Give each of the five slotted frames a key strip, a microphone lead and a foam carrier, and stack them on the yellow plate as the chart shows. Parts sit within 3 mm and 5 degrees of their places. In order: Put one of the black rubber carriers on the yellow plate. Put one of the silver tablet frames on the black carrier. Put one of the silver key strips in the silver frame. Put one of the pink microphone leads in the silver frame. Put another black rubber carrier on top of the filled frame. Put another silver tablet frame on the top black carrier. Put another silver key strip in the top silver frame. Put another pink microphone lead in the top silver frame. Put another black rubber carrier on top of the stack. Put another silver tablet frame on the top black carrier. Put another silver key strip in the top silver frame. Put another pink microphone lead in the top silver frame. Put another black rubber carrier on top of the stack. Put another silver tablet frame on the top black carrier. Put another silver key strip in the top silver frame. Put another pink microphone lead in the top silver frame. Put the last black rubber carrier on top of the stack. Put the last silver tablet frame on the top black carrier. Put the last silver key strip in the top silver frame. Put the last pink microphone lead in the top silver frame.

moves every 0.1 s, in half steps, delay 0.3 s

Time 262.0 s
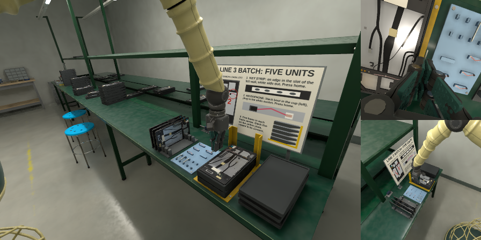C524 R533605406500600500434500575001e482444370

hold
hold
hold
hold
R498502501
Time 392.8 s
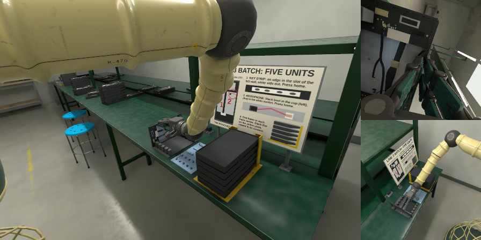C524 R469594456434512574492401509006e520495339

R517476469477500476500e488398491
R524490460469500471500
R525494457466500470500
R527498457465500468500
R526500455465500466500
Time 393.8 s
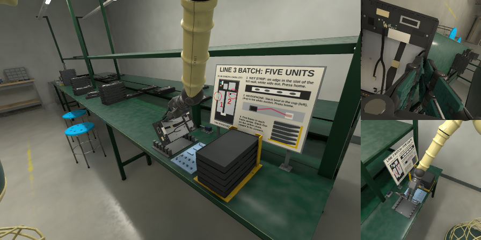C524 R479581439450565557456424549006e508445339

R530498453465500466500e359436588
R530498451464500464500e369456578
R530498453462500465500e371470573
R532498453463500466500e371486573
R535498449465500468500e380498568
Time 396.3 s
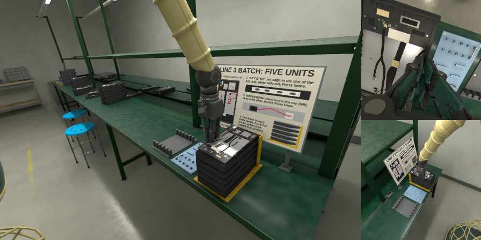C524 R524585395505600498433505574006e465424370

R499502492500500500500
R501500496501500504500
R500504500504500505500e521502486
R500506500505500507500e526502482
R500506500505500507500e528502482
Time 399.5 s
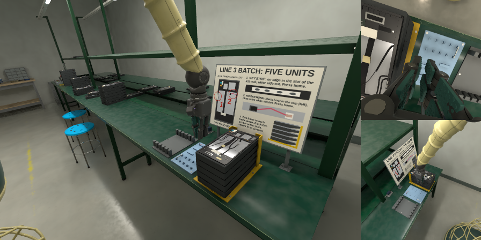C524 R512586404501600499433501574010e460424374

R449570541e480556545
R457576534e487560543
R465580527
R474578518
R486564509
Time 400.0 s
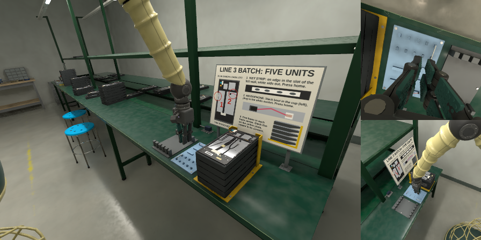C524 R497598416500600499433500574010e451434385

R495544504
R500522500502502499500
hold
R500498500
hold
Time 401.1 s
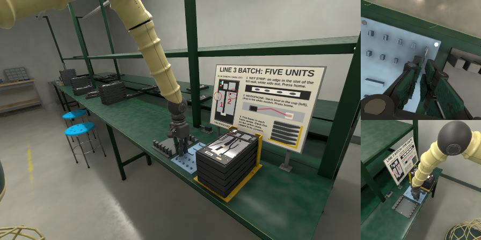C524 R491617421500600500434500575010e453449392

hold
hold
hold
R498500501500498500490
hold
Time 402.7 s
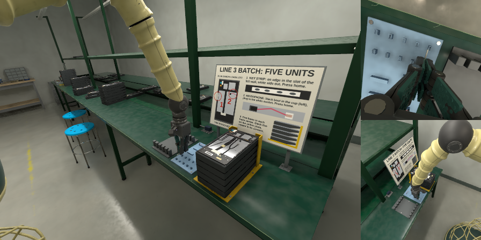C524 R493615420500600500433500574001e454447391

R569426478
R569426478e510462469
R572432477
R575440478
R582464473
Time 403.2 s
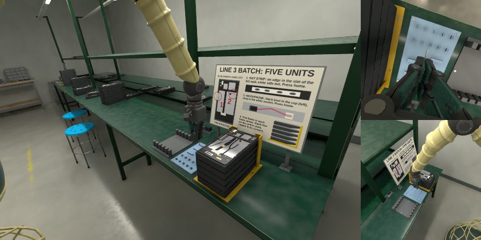C524 R512594414500600500433500574001e459435381

R584488473
R565508479
R542514487
R519510493
hold
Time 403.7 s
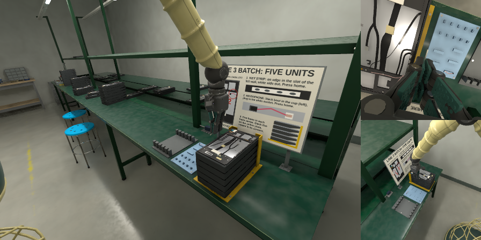C524 R533584407499600500433500574001e468430373

hold
hold
hold
R500502500
R497504499
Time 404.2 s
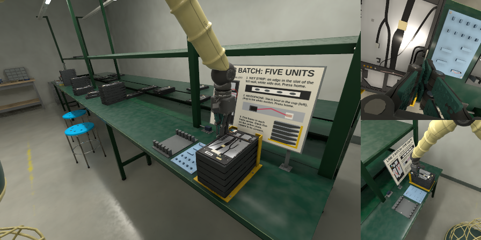C524 R537586406500600500433500574001e472433372

R497506499
R500508500
R500510500
R500510500
R500498500
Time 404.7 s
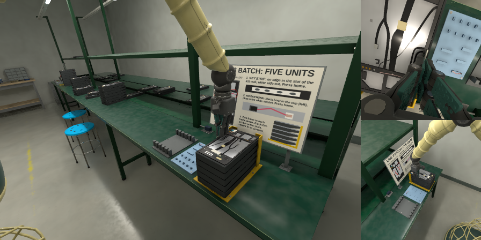C524 R536587405500600500433500574001e472433372

hold
hold
hold
hold
R498500501
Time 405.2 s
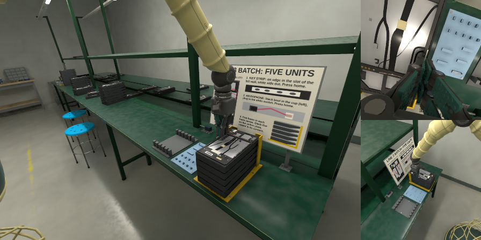C524 R537587406500600500433500574001e472434372

hold
R498498501500498500500
R500498500500498500514
hold
R499498498
R499496498500500500488
R500492500500500500480
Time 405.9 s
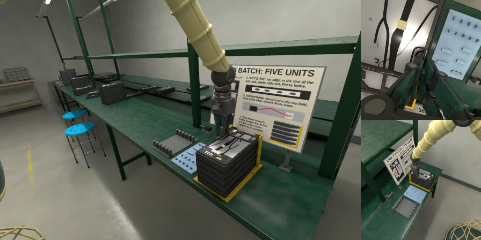C524 R537587406500600500433500574016e472434372

hold
hold
hold
R500502500
R498506501
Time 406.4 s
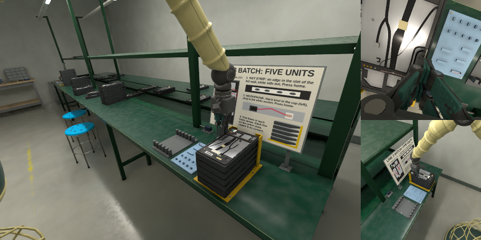C524 R537586406500600500433500574000e472433371

R498508501
R500508500
R500506500
hold
hold
hold
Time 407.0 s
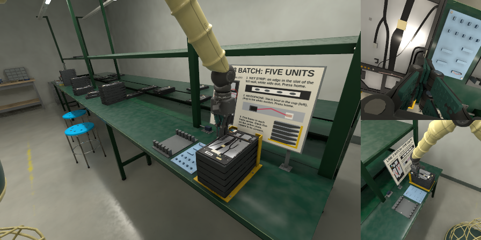C524 R536587406500600500433500574000e472434372

hold
R496494506500494500514
R490486514500488500503
R480486528502476499500
R472492540501464497500
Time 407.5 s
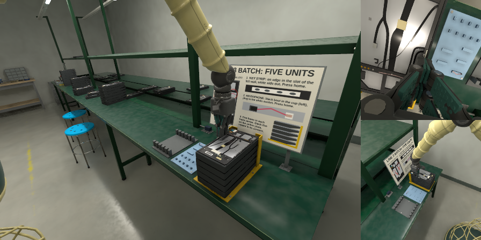C524 R536587406500600500432500574000e472434372

R464496549503456497500
R462498556503450497500
R459498559503446497500
R458500561503444497500
R461508558503444497500
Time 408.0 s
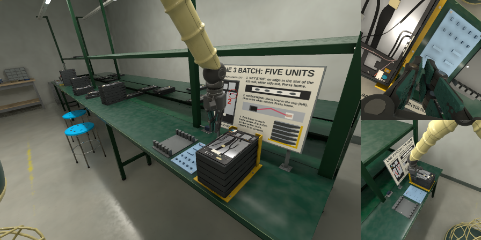C524 R530585415502600502413501550008e470432372

R465520552503444497500
R469536545506444498500
R473548539506444498500
R475554536505444496500e523544511
R475554536505446496500
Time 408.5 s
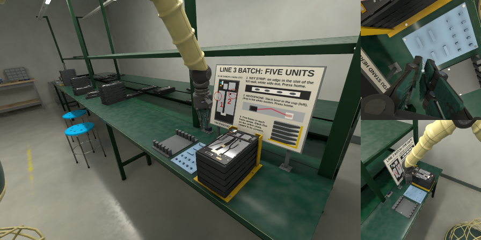C524 R520588431503600505400503500008e470434374

R473552537505448496500
R478552533503448497500
R481558526503456497500
R487564517504464499500
R493558509504476499500
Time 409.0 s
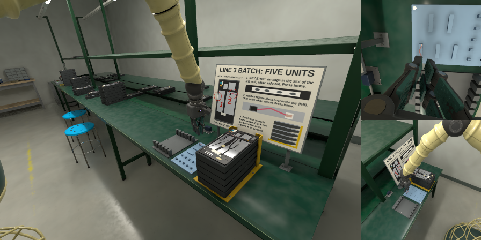C524 R513603441502600510413507451008e476445376

R497544503502486499500
R498524501502492499500
hold
hold
hold
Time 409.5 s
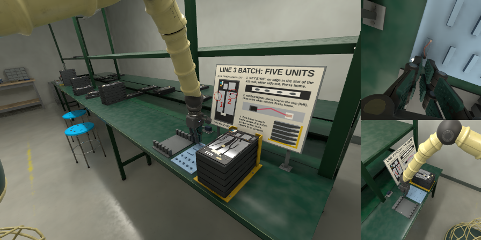C524 R511617444501599511428508431008e482458378

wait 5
R502502499
R499504498
R499508498
R500508500
R500510500
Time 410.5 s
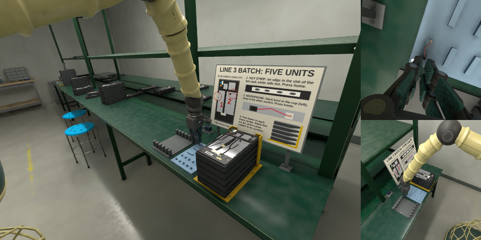C524 R511617444501599512429509430008e482459378

R498510501
R498510501
R500500500
hold
hold
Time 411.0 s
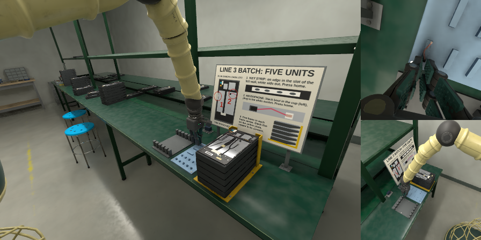C524 R511619444501599512429509430008e483461378

R497500499
hold
hold
hold
R497502499500500500503
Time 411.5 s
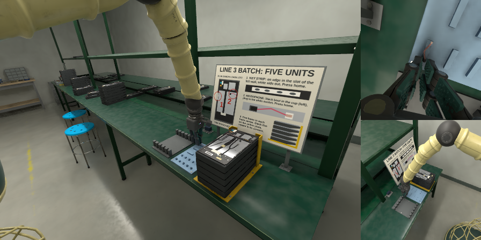C524 R511619444501599512429509430008e483461378

R497502499500500500503
R498502501500500500503
R501502502500500500495
hold
hold
hold
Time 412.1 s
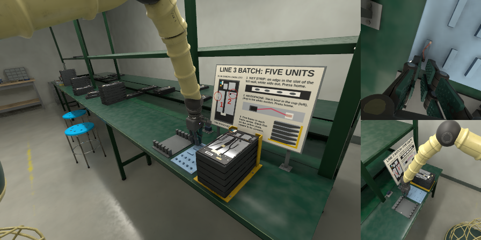C524 R511619444501599512429509430011e482461379

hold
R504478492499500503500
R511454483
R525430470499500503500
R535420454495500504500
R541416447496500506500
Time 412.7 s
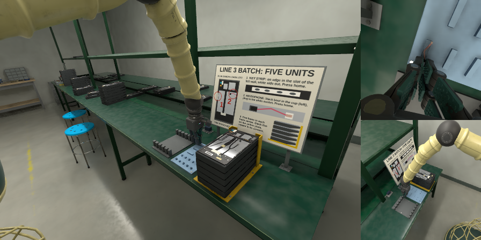C524 R511618443501599511429508430004e483460378

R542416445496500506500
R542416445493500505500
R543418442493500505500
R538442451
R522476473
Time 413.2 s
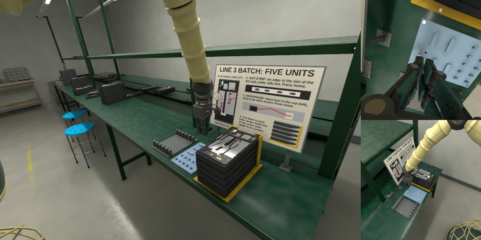C524 R520598432497600509429504430002e489443363

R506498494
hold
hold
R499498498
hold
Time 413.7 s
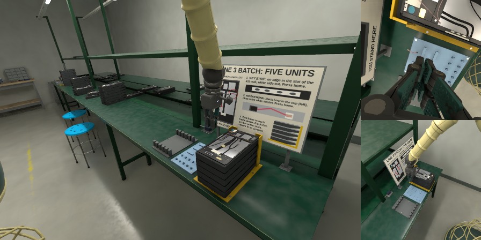C524 R527586422495600506429501430002e492435353

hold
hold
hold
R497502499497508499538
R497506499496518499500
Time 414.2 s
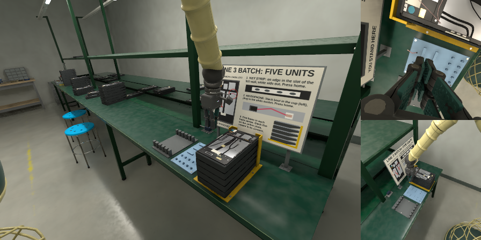C524 R527586422495600506429501430002e492435353

R496510501493526498500
R494512502492534496500
R493516498490544495500
R493518498488550496500
R493520498486552496500
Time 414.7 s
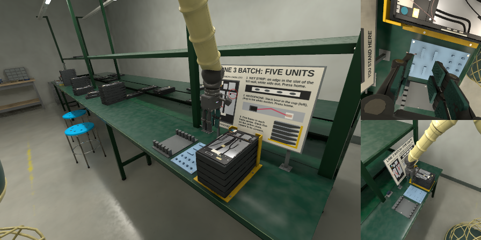C524 R527587422496600504421499439040e489435357

R493522498486552496500
R494520500486554496500
R493520498486554496500
R496524499486554496500
R497530503487554498500
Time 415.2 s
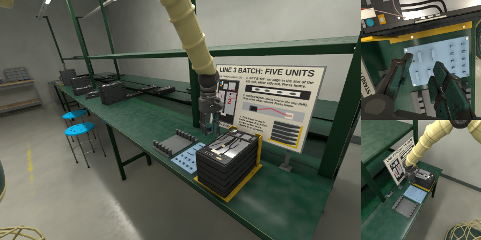C524 R526592422499600495403498475040e477439371

R498538505486554503500
R500542506487554507500
R501544508487552507500
R501542508489548506500
R501538508491542505500
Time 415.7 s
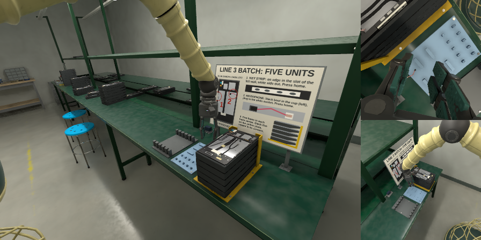C524 R524600422494598483405500531040e470450383

R502534506492534503500e507550513
R501536502496522501500e504542511
R499538503498510501500
R500524500
hold
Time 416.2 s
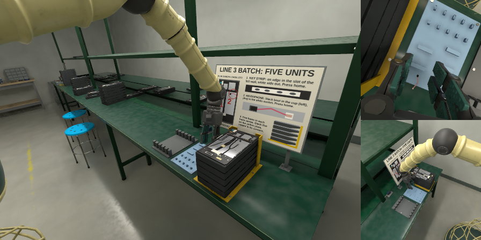C524 R525610424481596478426500567040e473466387

R500498500502500499500
hold
R498498501500500500469
R499500503499498503500
R497502503499496503500
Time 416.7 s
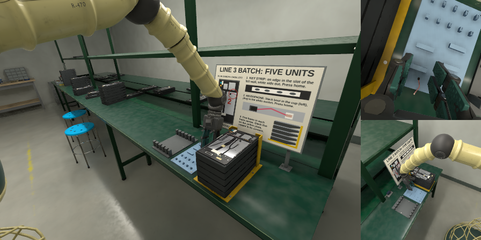C524 R525616424479595479429500571040e473471388

R496504501
R498504501
R500504500498500501500
hold
R498500501500500500500
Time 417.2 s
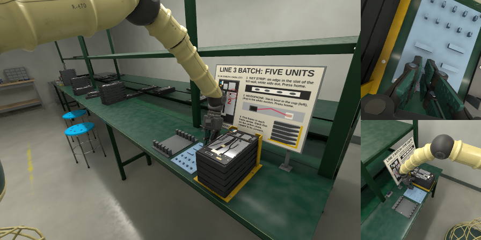C524 R524616425478595478428500569008e474472388

hold
hold
R499504498
R500508500
R500512500
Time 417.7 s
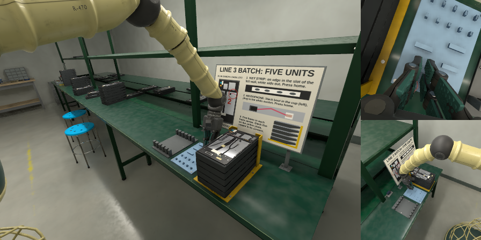C524 R524617425478595477428500569008e474472389

R500510500
R499510498
R500510500
R500500500
hold
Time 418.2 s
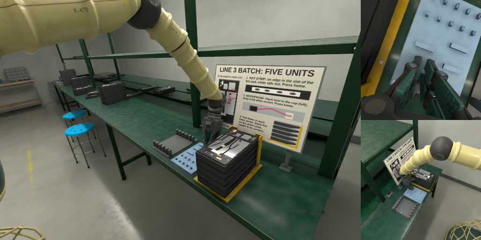C524 R524619425478595477428500569008e474474389

R500500500
hold
hold
hold
R500502500
R500504500500500500503
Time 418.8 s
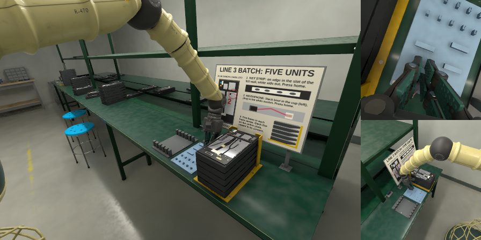C524 R524619425478595478428500569008e474475389

R499504498500500500503
R499504498500500500503
R497504499500500500495
hold
hold
R499502498
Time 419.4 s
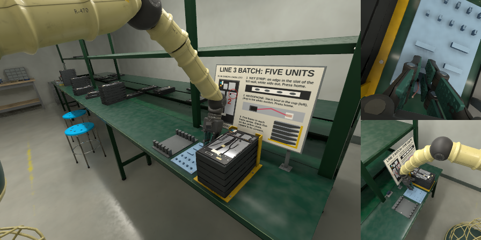C524 R524619425478595478428500569012e474475388

hold
R499502498498500501497
hold
hold
R499492498
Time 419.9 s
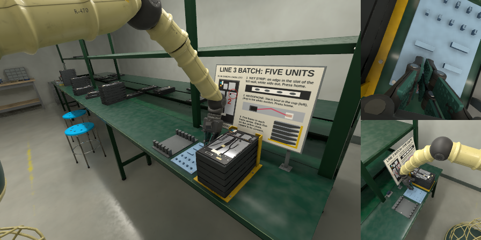C524 R524619425478595478428500569004e474474389

R499482498
R499474498
R500476500
R500486500
hold
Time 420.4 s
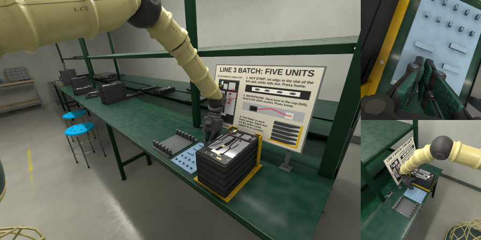C524 R524617425478595477428500569003e474473388

hold
hold
R497488499500508500500
R495474498500518500500
R494458496500530500500
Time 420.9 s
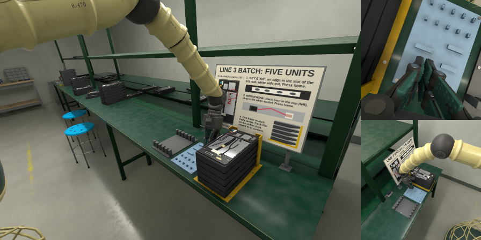C524 R524615425478595477428500569003e474471388

R492446494500538500500
R491434493500548500500
R490428491500554500500
R497432491500558500500
R503440490498558501500e491448482
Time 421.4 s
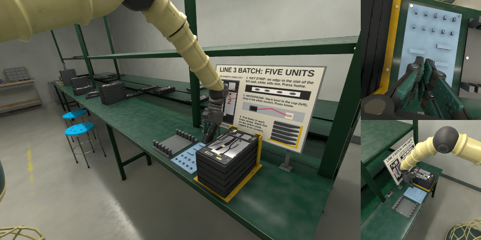C524 R523605424473595484447500585003e473463386

R508448493498558501500e492456484
R511452494500558500500e493456481
R512452492500558500500e495454479
R516456486500558500500e495458480
R533468467500554500500e508466474
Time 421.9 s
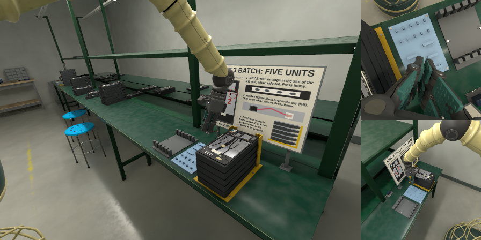C524 R523589422469595500499500600003e471447381

R551484446501550502500e526478465
R566498428501550502500
R570502422500548500500
R566502428499542498500
R555504438498536501500
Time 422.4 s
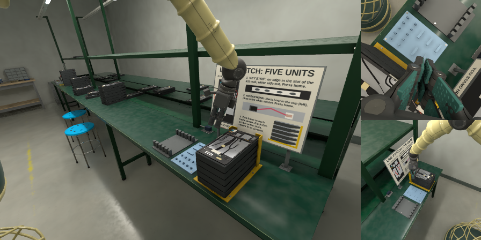C524 R532581412473595515548500588003e473437374

R542510451498524501500
R532516465499510498500
R517510481e509508497
R504502494500502500500
hold
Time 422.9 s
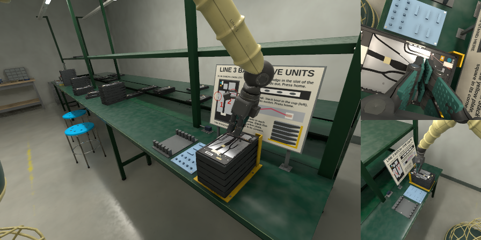C524 R547583396478595523573500568003e483436364

hold
hold
hold
R500500500
R501502502
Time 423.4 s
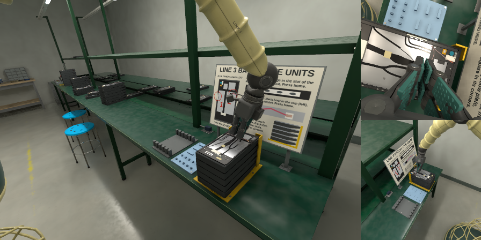C524 R549583394479595523574500567003e485437363

R501506502
R501508502
R501508502
R498508501
R497510499
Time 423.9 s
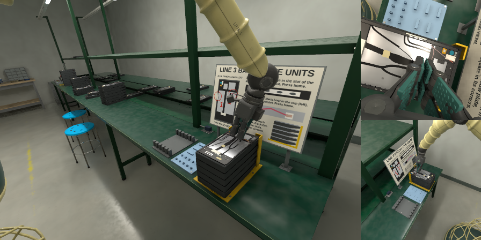C524 R549584394479595523574500567003e485438363

R497510499
R498498501
hold
hold
hold
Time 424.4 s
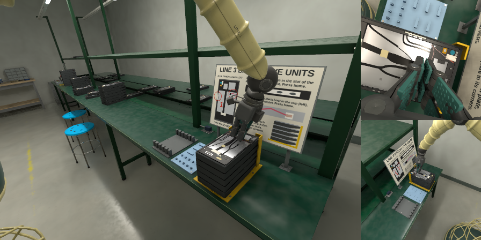C524 R549586395480595523574500567003e486439364

hold
hold
R499500498
hold
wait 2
R498500501500500500503
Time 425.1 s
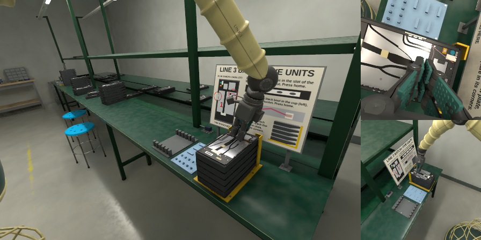C524 R549586395479595523574500567003e486439364

hold
R498498501
R500494500
R500490500497500499500
R502492493493500492500
R502498487487500488500
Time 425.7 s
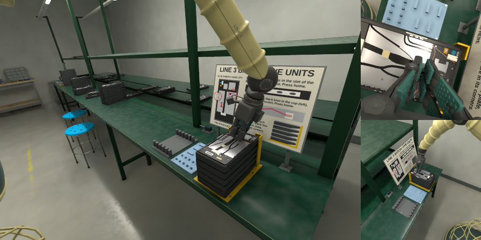C524 R549585394479595523574500567008e486439363

R503504484485500486500
R505506485485500488500
R503506490491500493500
hold
R499500498499500498500
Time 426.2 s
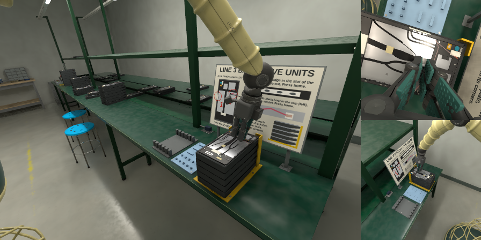C524 R550585392486598515574500567008e480438368

hold
hold
R497492510503504501528
R496486518503510503500
R495486523503512503500
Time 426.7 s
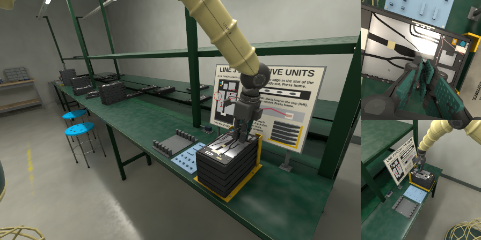C524 R550585391490599512574500567008e477439371

R493494524503512503500
R495498515
hold
hold
R500502500503498501473
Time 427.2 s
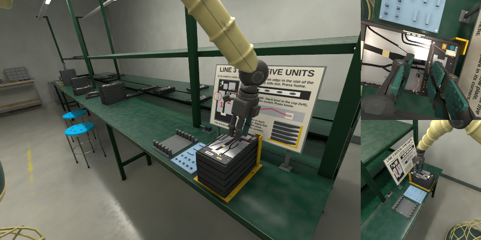C524 R549583395489598515579500561036e476438371

R498506501
R498506501500498500500
R498504501
hold
R498500501
